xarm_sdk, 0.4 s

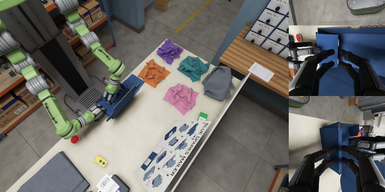R 553 -101 866, 0 82 -57, -1 57 82, 11, tips 19 -9 143, 18 18 146, -18 18 146, -18 -11 143. L 550 -18 880, 0 -46 -89, -1 89 -46, 11, tips 18 14 146, 18 -13 146, -18 -14 147, -18 14 147. Base. Camera 1013 -210 1806, -30 34 -89, 78 63 -2
right.set_servo_cartesian([553.2, -100.8, 866.2, 124.8, 0.5, -179.4])
right.set_gripper_position(77)
right.move_thumb(18.6, -9.3, 142.6)
right.move_index(18.4, 18.2, 146.1)
right.move_middle(-18.4, 18.2, 146.4)
right.move_ring(-18.4, -11.0, 142.6)
left.set_servo_cartesian([549.6, -17.9, 879.6, -152.4, -0.1, -179.3])
left.set_gripper_position(74)
left.move_thumb(18.4, 13.6, 146.3)
left.move_index(18.4, -13.5, 146.3)
left.move_middle(-18.4, -13.6, 146.8)
left.move_ring(-18.4, 13.7, 146.6)
base.move(0.0, 0.0, 0.0)

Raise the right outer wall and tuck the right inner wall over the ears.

right.set_servo_cartesian([550.1, -98.8, 852.1, 119.7, -0.4, -178.3])
right.set_gripper_position(0)
right.move_thumb(18.6, 0.1, 138.4)
right.move_index(18.4, -11.9, 132.1)
right.move_middle(-18.4, -11.8, 132.3)
right.move_ring(-18.4, 7.0, 134.6)
left.set_servo_cartesian([550.5, -17.8, 879.0, -152.4, -0.2, -179.3])
left.set_gripper_position(76)
left.move_thumb(18.4, 13.4, 146.3)
left.move_index(18.4, -13.5, 146.1)
left.move_middle(-18.4, -13.5, 146.8)
left.move_ring(-18.4, 13.1, 146.2)
base.move(-0.1, 0.0, 0.0)
